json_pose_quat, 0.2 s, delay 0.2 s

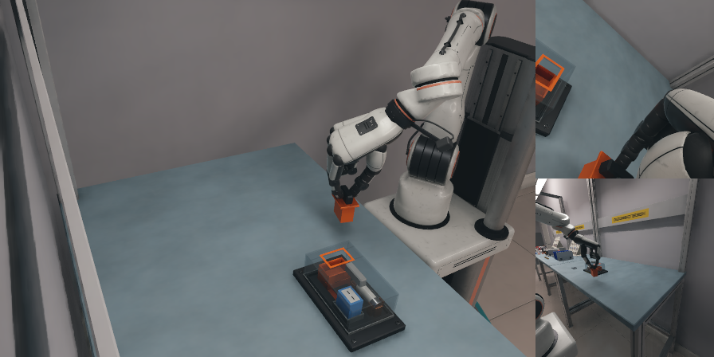R 426 91 112, -6 -20 -98, 95 -31 1, 2, tips 22 49 176, 23 81 178, 9 64 89, -14 60 80, -31 59 72. Base. Camera 1013 763 702, -42 -73 -54, -88 48 3
{"arm": {"position": [0.426, 0.091, 0.112], "rotation": [0.064, 0.805, 0.583, -0.082], "gripper": 0.002, "thumb": [0.022, 0.049, 0.176], "index": [0.023, 0.081, 0.178], "middle": [0.009, 0.064, 0.089], "ring": [-0.014, 0.060, 0.080], "little": [-0.031, 0.059, 0.072]}, "base": [0.000, 0.000, 0.000]}

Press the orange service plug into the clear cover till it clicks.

{"arm": {"position": [0.443, 0.098, 0.147], "rotation": [0.072, 0.754, 0.648, -0.077], "gripper": 0.000, "thumb": [0.023, 0.065, 0.171], "index": [0.026, 0.065, 0.172], "ring": [-0.014, 0.061, 0.080], "little": [-0.030, 0.059, 0.073]}}
